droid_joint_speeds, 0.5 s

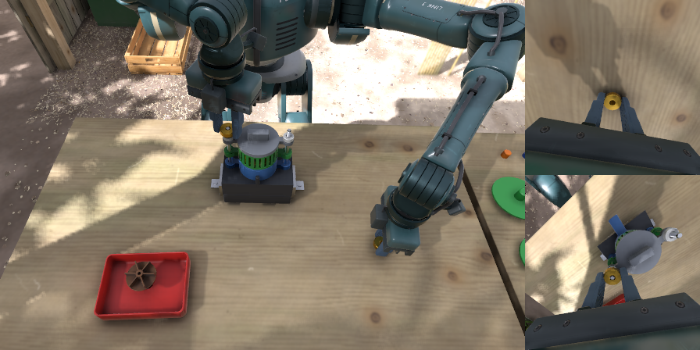R joints 136 19 -116 102 -49 76 90, 392 -49 186, 0 0 -100, 39 92 0, 28. L joints 109 39 -124 82 109 -72 117, 535 255 18, -1 0 -100, 99 -15 -1, 28. Torso joints 268. Base. Camera 822 7 640, -58 1 -81, -1 100 2

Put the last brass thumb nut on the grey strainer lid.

[0.31, -0.19, -0.38, 0.00, 0.37, -0.25, 1.76, 0.84, 0.00, 0.00, 0.00, 0.00, 0.00, 0.00, 0.00, 0.83, 0.001, 0.000, 0.000, 0.000]
